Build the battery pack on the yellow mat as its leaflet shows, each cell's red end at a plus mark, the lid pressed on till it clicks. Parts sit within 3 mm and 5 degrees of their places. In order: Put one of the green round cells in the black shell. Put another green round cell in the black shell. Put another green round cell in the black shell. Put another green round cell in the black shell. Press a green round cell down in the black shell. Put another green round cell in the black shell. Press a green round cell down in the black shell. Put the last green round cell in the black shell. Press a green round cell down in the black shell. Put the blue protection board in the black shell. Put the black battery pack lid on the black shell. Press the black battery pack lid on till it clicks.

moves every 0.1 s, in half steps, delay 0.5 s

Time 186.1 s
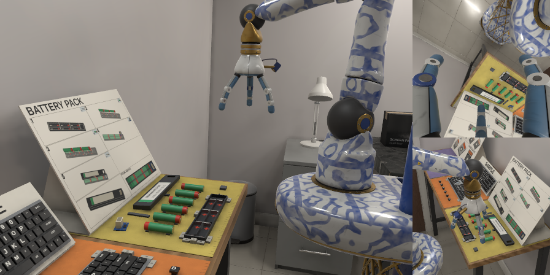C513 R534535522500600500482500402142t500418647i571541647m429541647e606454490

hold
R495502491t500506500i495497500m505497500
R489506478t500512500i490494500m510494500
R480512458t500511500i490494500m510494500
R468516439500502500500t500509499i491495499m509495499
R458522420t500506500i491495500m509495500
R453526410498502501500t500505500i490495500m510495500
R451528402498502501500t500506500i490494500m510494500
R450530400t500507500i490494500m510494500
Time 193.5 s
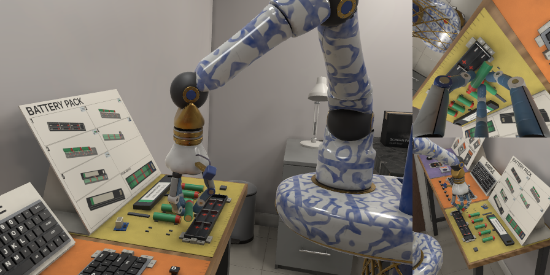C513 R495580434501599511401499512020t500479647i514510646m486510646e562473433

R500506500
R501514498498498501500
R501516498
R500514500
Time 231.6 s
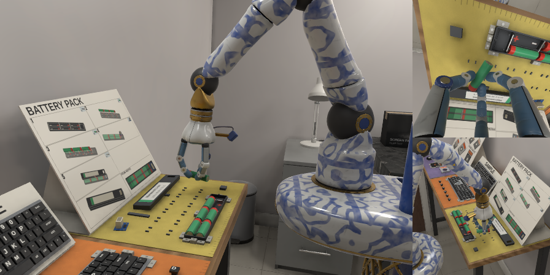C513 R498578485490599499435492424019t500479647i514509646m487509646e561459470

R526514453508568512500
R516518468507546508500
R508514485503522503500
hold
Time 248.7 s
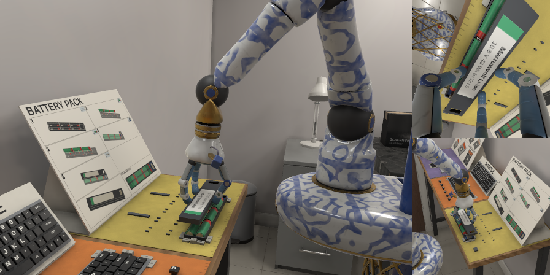C513 R502583454492600501403492523058t500461647i530520646m469519646e564463451

R501508498
R501510498
R504510499
R502510501
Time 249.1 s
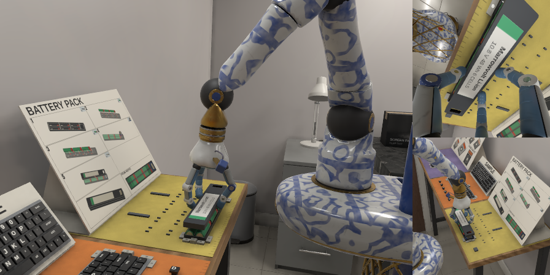C513 R502583453492600501403492523058t500461647i530520646m469519646e565463451

R501508502i498494499
R500504500
R500504500i496496499m504496499
R500504500
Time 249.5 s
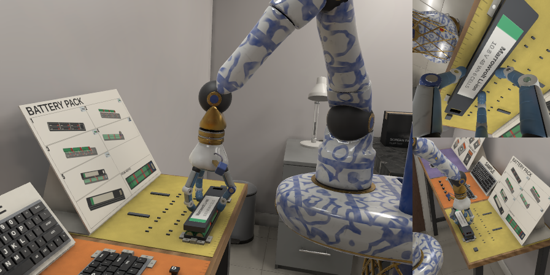C513 R503585452494600501403494523058t500461647i530519646m469519646e563464450

R500504500
hold
hold
Rt500505499i497497499m502497499
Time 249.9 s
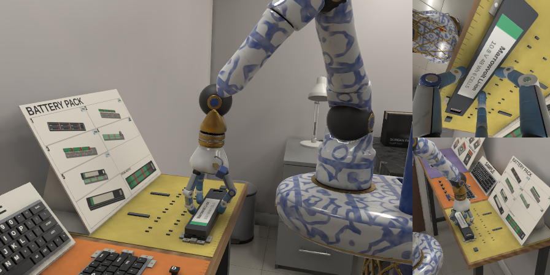C513 R503587453494600501403494523058t500461647i531519646m470519646e562464450

Rt500502500i499499500m501499500
Rt500499500i501500500m499500500
Rt500499500i502501500m499501500
Rt500498500i502501500m498501500
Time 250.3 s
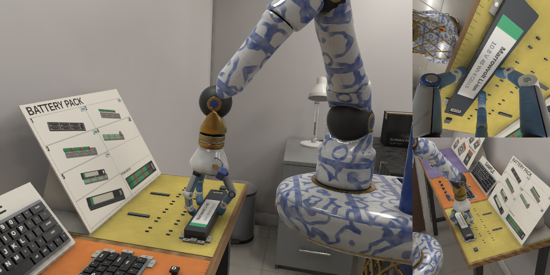C513 R503587453494600501403494523058t500461647i530520646m470519646e562464450

Rt500498500i502501500m498501500
Rt500494500i506503500m494503500
Rt500495500i507502500m494502500
Rt500497500m494502501
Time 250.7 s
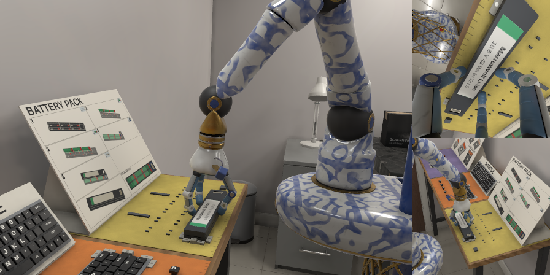C513 R503587453494600501403494523060t500460647i531521647m469520646e562464450

hold
Rm498500500
Ri501500500
hold
